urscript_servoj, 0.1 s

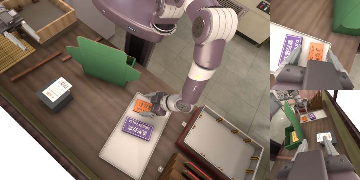R joints 23 44 21 71 -126 -84 39, 505 -183 255, 0 88 -48, 100 0 0, 56. L joints 43 42 29 90 -137 -47 24, 376 334 93, 14 -55 -82, -97 -25 1, 88. Torso joints 812. Base. Camera 662 353 795, -41 -14 -90, -56 82 13
servoj([0.4063, 0.7748, 0.3621, 1.2442, -2.1923, -1.4633, 0.6846]) # right
rq_move(103) # right
servoj([0.7554, 0.7372, 0.5018, 1.5680, -2.3910, -0.8126, 0.4183]) # left
rq_move(15) # left
set_torso([0.812])
set_base([0.000, 0.000, 0.0000])

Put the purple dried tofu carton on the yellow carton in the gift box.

servoj([0.4061, 0.7756, 0.3616, 1.2435, -2.1927, -1.4644, 0.6851]) # right
servoj([0.7054, 0.9009, 0.4018, 1.3750, -2.4239, -0.8982, 0.5430]) # left
set_base([0.000, 0.000, -0.0002])
